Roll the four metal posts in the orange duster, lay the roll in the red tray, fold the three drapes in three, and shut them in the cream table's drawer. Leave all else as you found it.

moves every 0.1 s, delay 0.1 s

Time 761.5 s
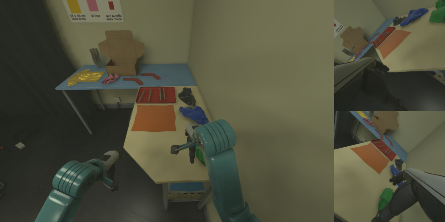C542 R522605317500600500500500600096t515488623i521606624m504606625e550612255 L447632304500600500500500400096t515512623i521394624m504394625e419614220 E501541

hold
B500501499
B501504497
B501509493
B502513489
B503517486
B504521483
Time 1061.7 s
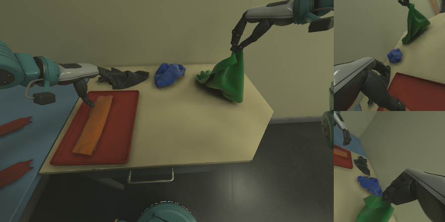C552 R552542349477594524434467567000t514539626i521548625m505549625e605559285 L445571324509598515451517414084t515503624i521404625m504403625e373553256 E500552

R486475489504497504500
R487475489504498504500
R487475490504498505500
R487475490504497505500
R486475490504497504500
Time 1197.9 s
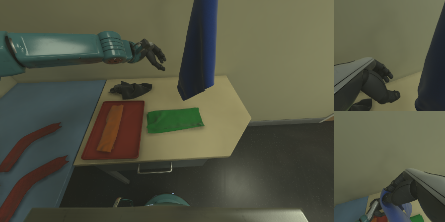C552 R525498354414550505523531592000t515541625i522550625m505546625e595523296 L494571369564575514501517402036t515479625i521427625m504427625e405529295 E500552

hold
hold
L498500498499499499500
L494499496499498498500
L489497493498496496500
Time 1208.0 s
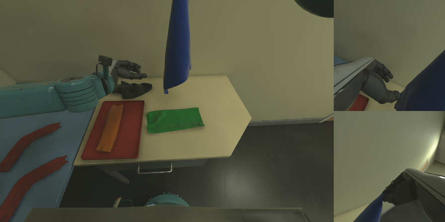C552 R512500364518588545573458553000t515541625i522550625m505545624e540495289 L475566346577541549554499416036t515479625i521427625m504427625e383546278 E500552

hold
hold
hold
hold
hold
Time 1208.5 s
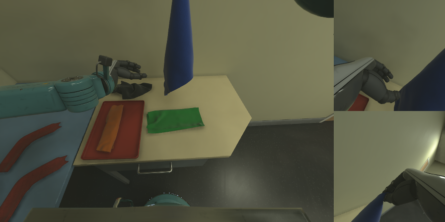C552 R512500364518588545573458553000t515541625i522550625m505545624e540495289 L475566346577541549554499416036t515479625i521427625m504427625e383546278 E500552

hold
hold
hold
hold
hold
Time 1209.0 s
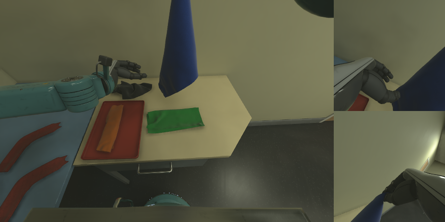C552 R512500364518588545573458553000t515541625i522550625m505545624e540495289 L475566346577541549554499416036t515479625i521427625m504427625e383546278 E500552

hold
hold
hold
hold
hold
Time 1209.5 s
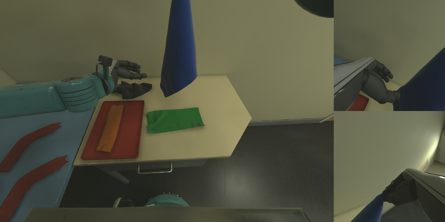C552 R512500364518588545573458553000t515541625i522550625m505545624e540495289 L475566346577541549554499416036t515479625i521427625m504427625e383546278 E500552

hold
hold
hold
hold
hold
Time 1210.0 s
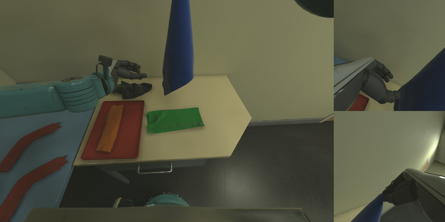C552 R512500364518588545573458553000t515541625i522550625m505545624e540495289 L475566346577541549554499416036t515479625i521427625m504427625e383546278 E500552

hold
hold
hold
hold
hold
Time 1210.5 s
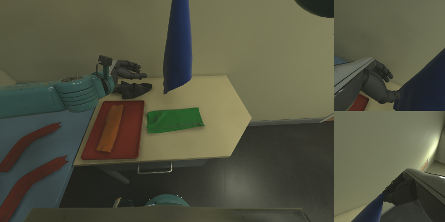C552 R512500364518588545573458553000t515541625i522550625m505545624e540495289 L475566346577541549554499416036t515479625i521427625m504427625e383546278 E500552

hold
hold
hold
hold
hold
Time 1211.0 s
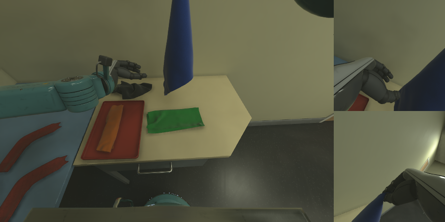C552 R512500364518588545573458553000t515541625i522550625m505545624e540495289 L475566346577541549554499416036t515479625i521427625m504427625e383546278 E500552

hold
hold
hold
hold
hold
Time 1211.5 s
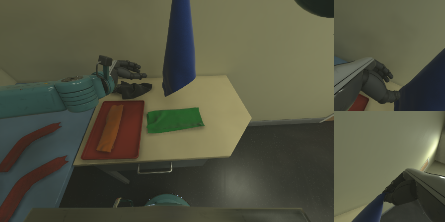C552 R512500364518588545573458553000t515541625i522550625m505545624e540495289 L475566346577541549554499416036t515479625i521427625m504427625e383546278 E500552

hold
hold
hold
hold
hold
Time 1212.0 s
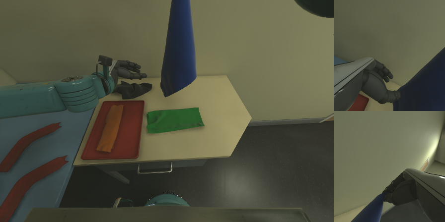C552 R512500364518588545573458553000t515541625i522550625m505545624e540495289 L475566346577541549554499416036t515479625i521427625m504427625e383546278 E500552

hold
hold
hold
hold
hold
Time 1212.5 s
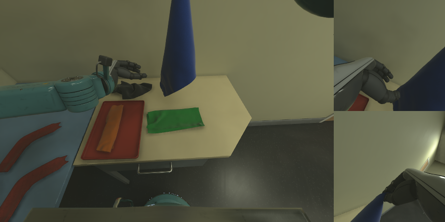C552 R512500364518588545573458553000t515541625i522550625m505545624e540495289 L475566346577541549554499416036t515479625i521427625m504427625e383546278 E500552

hold
hold
hold
hold
hold
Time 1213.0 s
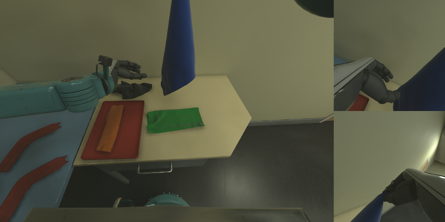C552 R512500364518588545573458553000t515541625i522550625m505545624e540495289 L475566346577541549554499416036t515479625i521427625m504427625e383546278 E500552

hold
hold
hold
hold
hold
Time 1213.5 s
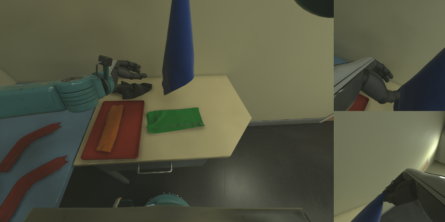C552 R512500364518588545573458553000t515541625i522550625m505545624e540495289 L475566346577541549554499416036t515479625i521427625m504427625e383546278 E500552

hold
hold
hold
hold
hold
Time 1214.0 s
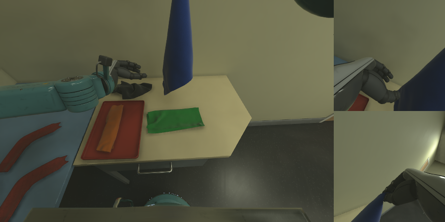C552 R512500364518588545573458553000t515541625i522550625m505545624e540495289 L475566346577541549554499416036t515479625i521427625m504427625e383546278 E500552

hold
R501500500500499500500
R501500500500498500500
R501500500499496500500
R500500499499494499500
R501499498499491499500
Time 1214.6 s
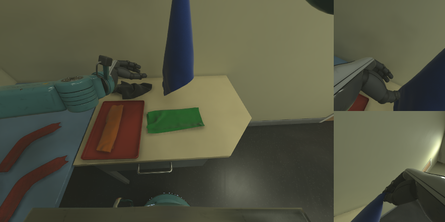C552 R512500364516588545569457559000t515541625i522550625m505545624e544495290 L475566346577541549554499416036t515479625i521427625m504427625e383546278 E500552

R502499498499489499500
R503499498499487499500
R502499498499486499500t503528487
R502499497499486498500
R501499497499485498500
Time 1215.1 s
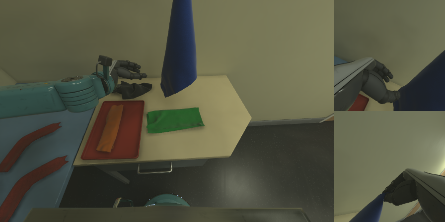C552 R513500363508588547553457573000t515541625i522549625m505545624e558494291 L475566346577541549554499416036t515479625i521427625m504427625e383546278 E500552

R502499498498485499500
R502498498498485499500
R502499498499486498500
R502499498500486498500e522501498
R502499498500485498500
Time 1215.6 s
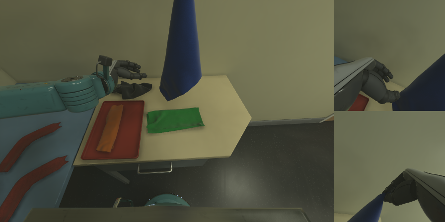C552 R514499361498589546530457585000t515541625i522549625m505545624e570495292 L475566346577541549554499416036t515479625i521427625m504427625e383546278 E500552

R502498498499485498500
R502499498499485498500
R502499499500485499500
R502499498500485499500
R503499498500486498500
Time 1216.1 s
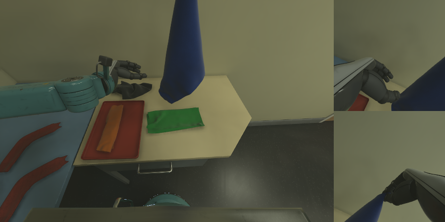C552 R514499360488589544502456590000t515542625i522549625m505545624e580498292 L475566346577541549554499416036t515479625i521427625m504427625e383546278 E500552

R502499498500486498500
R502499498500485498500
R502499498500485498500
R502499497500485499500
R502499497500485499500
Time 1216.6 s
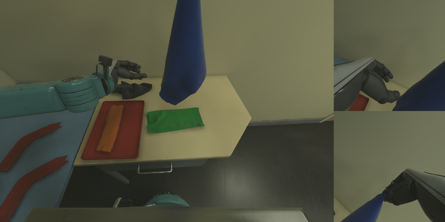C552 R515498359480590540477456587000t515542625i522549625m505545624e587503292 L475566346577541549554499416036t515479625i521427625m504427625e383546278 E500552

R502500497501485499500e512507498
R502500496501485499500
R502500496500486499500
R502499496500486500500
R502499496501485500500
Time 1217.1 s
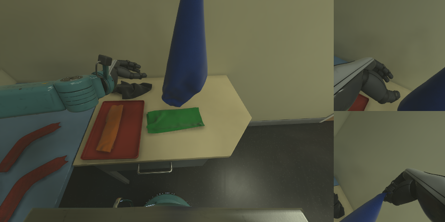C552 R516497357472589535456456578000t515542625i522549625m505545624e592507291 L475565346577541549554499416036t515479625i521427625m504427625e383546278 E500552

R502500495501485499500
R501501495500485499500
R501501496500485500500
R502500496501485500500
R502500496501485500500
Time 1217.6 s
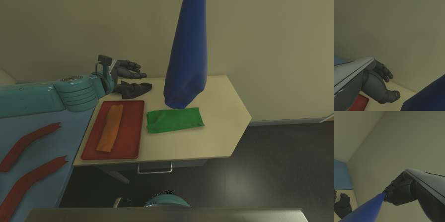C552 R516498354464589528436455562000t515542625i522549625m505545624e594512293 L475565346577541549554499416036t515479625i521427625m504427625e383546278 E500552

R501500495500485499500
R501500496500485499500
R501500496501485500500
R502500496501485500500
R502500495501485500500
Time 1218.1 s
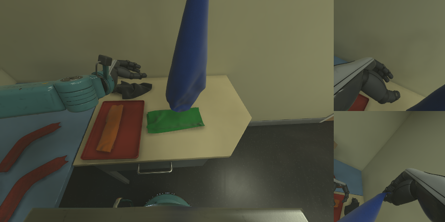C552 R517497351459589519421455542000t515542625i522549625m505545624e591515295 L475565346577541549554499416036t515479625i521427625m504427625e383546278 E500552

R501500495501485499500
R501500496501486499500
R500500496500486500500e489497503
R501501496500486500500e489494503
R501500496501486500500e487495503
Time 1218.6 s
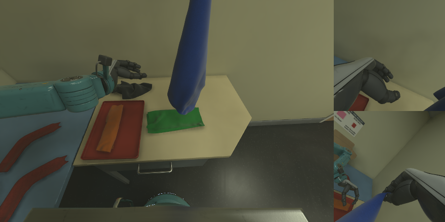C552 R517498349455589508413455519000t515542625i522549625m505545624e585514298 L475566346577541549554500416036t515479625i521427625m504427625e383546278 E500552

R501500496501487500500
R500500497501490499500
R500500498500493499500
R501500498500495500500
R501500499500496500500
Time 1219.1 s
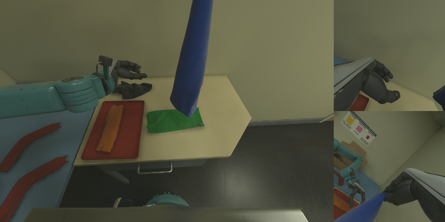C552 R518498347455589501411455503000t515542625i522549625m505545624e580513299 L475566346577541549554499416036t515479625i521427625m504427625e383546278 E500552

hold
hold
hold
hold
hold
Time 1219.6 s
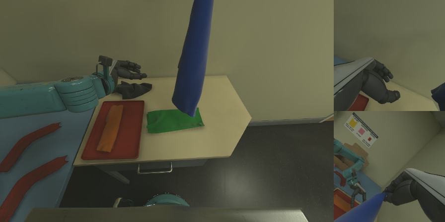C552 R518498347455589501411455502000t515542625i522549625m505545624e579512299 L475566346577541549554499416036t515479625i521427625m504427625e383546278 E500552

hold
hold
hold
hold
hold
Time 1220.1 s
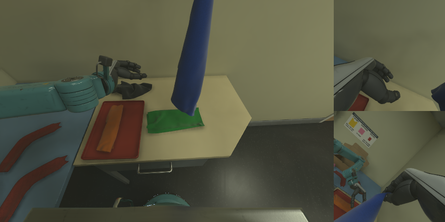C552 R518498347455589501411455502000t515542625i522549625m505545624e579512299 L475566346577541549554499416036t515479625i521427625m504427625e383546278 E500552

hold
hold
hold
hold
hold
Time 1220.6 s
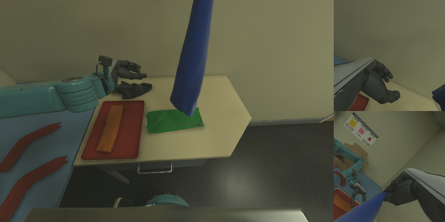C552 R518498347455589501411455502000t515542625i522549625m505545624e579512299 L475566346577541549554499416036t515479625i521427625m504427625e383546278 E500552

hold
hold
hold
hold
hold
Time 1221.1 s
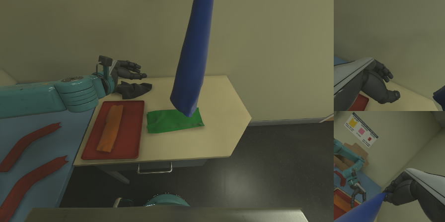C552 R518498347455589501411455502000t515542625i522549625m505545624e579512299 L475566346577541549554499416036t515479625i521427625m504427625e383546278 E500552

hold
hold
hold
hold
hold
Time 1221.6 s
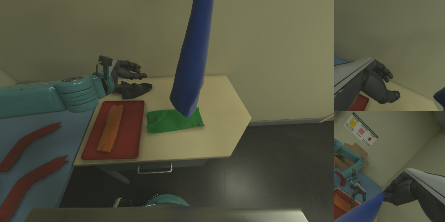C552 R518498347455589501411455502000t515542625i522549625m505545624e579512299 L475566346577541549554499416036t515479625i521427625m504427625e383546278 E500552

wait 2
R499500499500499500500 L500500500500501500500
R499500498500498500500 L500500501501502499500
R499500496500496500500 L500500502501504499500
R498499495500495500500 L499501502501506499500
R497499493500493499500 L499500503501508498500
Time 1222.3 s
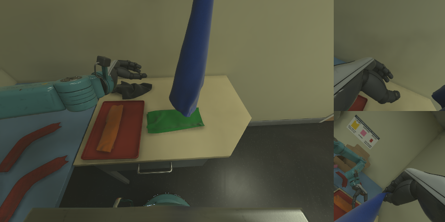C552 R518498346455589499411455498000t515542625i522549625m505545624e577512299 L475566346580540545549500413036t515479625i521427625m504427625e382547276 E500552

R496499491500491499500 L498500504501509498500
R496500490500490499500 L499501505501511498500
R496501489500489499500 L499501506501512497500
R496500489500489499500 L499501506501512497500
R495499488500489499500 L499501505501512497500
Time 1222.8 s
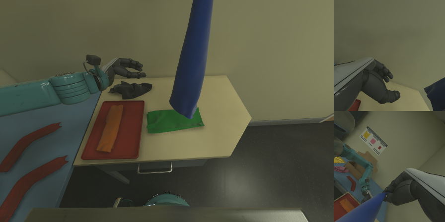C552 R516498340457590491412456482000t515542625i522549625m505545624e571509299 L475566348589535529531500405036t515479625i521427625m504427625e379546272 E500552

R495499488500489499500 L499500505501513497500
R496500489500489499500 L499500506501512496500
R496501490500490499500 L499500506501511497500
R496500490500491499500 L500501505500511497500
R498500492500492500500 L500500504500509498500
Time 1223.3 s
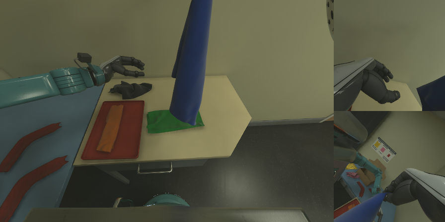C552 R514498334461591484416458466000t514542625i522549625m505545624e563505298 L475566351595529509509500400036t515479625i521427625m504427625e379542273 E500552

R498500493500493500500 L499500503500506498500
L500500502500504499500
R499500497501498499500 L500500501500503500500
R500500498
R500500499500499500500
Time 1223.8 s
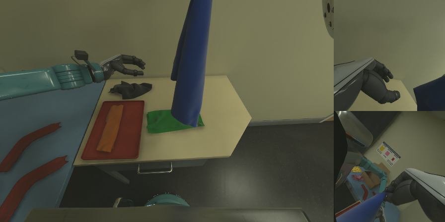C552 R513498332462591482419458460000t514542625i522549625m505545624e561504298 L474566351596528501501500400036t515479625i521427625m504427625e380539275 E500552

hold
hold
hold
hold
hold
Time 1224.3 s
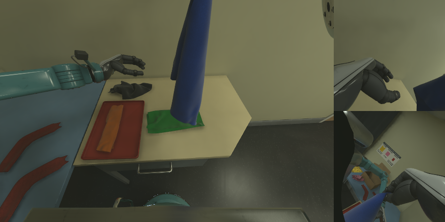C552 R513498332462591481419458459000t514542625i522549625m505545624e560504297 L474566351596528502502500400036t515479625i521427625m504427625e380539275 E500552

hold
hold
hold
hold
hold
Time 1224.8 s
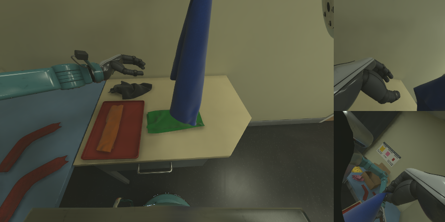C552 R513498332462591481419458459000t514542625i522549625m505545624e560504297 L474566351596528502502500400036t515479625i521427625m504427625e381539275 E500552

hold
hold
hold
hold
hold
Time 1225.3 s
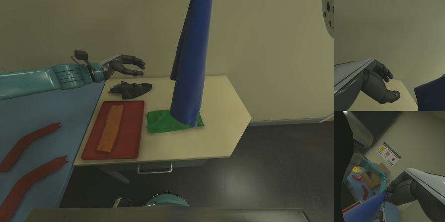C552 R513498332462591481419458459000t514542625i522549625m505545624e560504297 L474566351596528502502500400036t515479625i521427625m504427625e380539275 E500552

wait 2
R500500501500501500500 L500501499500500499500
R501500502500502500500 L500502499500499499500
R501499503500504500500 L501504498500498499500
R502498503500506500500 L502506497500497499500
R502498505500508501500 L502509496500496499500
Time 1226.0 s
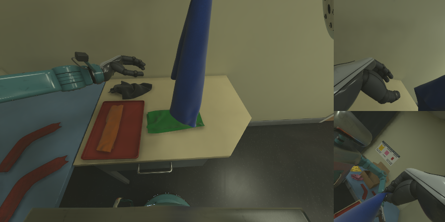C552 R513497333461591484417458464000t515542625i522549625m505545624e563505298 L475567351596526504504500400036t515479625i521427625m504427625e380543274 E500552

R503498507500509501500 L502510495500495498500
R503497508500511501500 L502511494500494498500
R503497508500513501500 L501512493500493498500
R503497509500514501500 L502513493501493497500
R504497509500513501500e519504498 L502514493501493497500
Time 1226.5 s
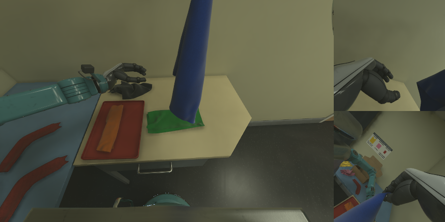C552 R515496337458590492411457483000t515542625i522549625m505545624e572510299 L476573348596523515515500401036t515479625i521427625m504427625e380559269 E500552

R503497509500513501500 L502514493500493497500
R503497509500514501500 L502513493500493497500
R503497509500514501500 L503513493501493498500
R503497509500514501500 L503513493501494498500
R503497509500513501500 L503513493500493497500
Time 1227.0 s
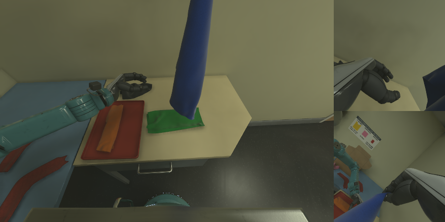C552 R516494343456590503411456505000t515542625i522549625m505545624e581511298 L477580344594519527527500404036t515479625i521427625m504427625e383574262 E500552

R503497509500513501500 L503513493500493497500
R503497509500514501500 L502513493501493497500
R503497509500514500500 L502513493501493498500
R503497509500514500500 L503513493501493498500
R503497509500513501500 L503513494501493498500
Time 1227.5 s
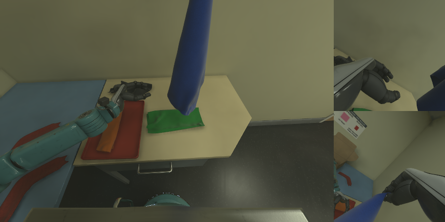C552 R518493348457589514415455527000t515542625i523549625m505545624e586512296 L478587341591514539540500408036t515479625i521427625m504427625e389587255 E500552

R503497509501513501500 L503513493501493497500e519527479
R503497509501514501500 L503513493501493497500e521528477
R503497509500514501500e509494493 L503513493501493498500e522526476
R502497508500513501500 L502513493501493498500e523523477
R502497508501512500500 L502512494501494498500
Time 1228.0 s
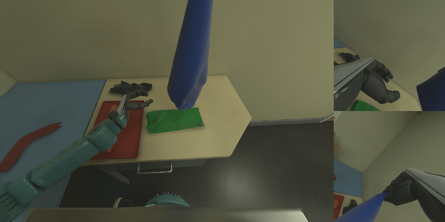C552 R519491353460589523424454545000t515542625i523549625m505545624e591510293 L479593338586510550550500413036t515479625i521427625m504427625e400600243 E500552

R502497507501511500500 L502511495501495498500
R502498506500509500500 L502509496501495499500
R501498504500507500500 L501508496501496499500
R501499503500505500500 L501505497501497499500
R501499502500504500500 L501503498
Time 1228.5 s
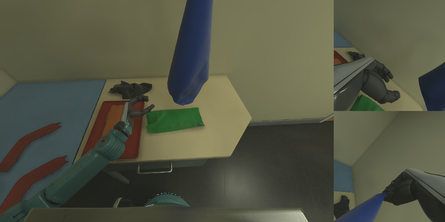C552 R520490356464588530432453557000t515542625i523549625m505545624e591508292 L480598336582507557557500418036t515479625i521427625m504427625e407606236 E500552

hold
R500500501
hold
hold
hold
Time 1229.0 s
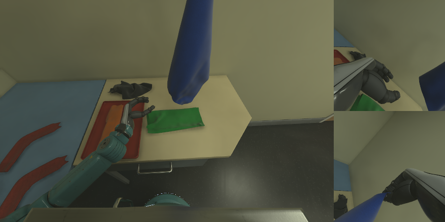C552 R520490357465588531433453558000t515542625i523549625m505545624e591507292 L480598336581507558558500419036t515479625i521427625m504427625e408607235 E500552

hold
hold
hold
hold
hold
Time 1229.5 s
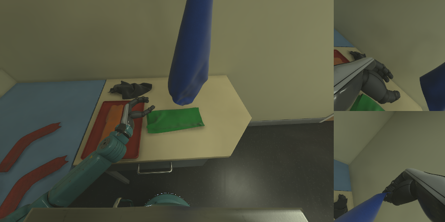C552 R520490357465589531433453558000t515542625i523549625m505545624e591508292 L480598336581507558558500419036t515479625i521427625m504427625e408607235 E500552

hold
hold
hold
hold
hold
L504500500
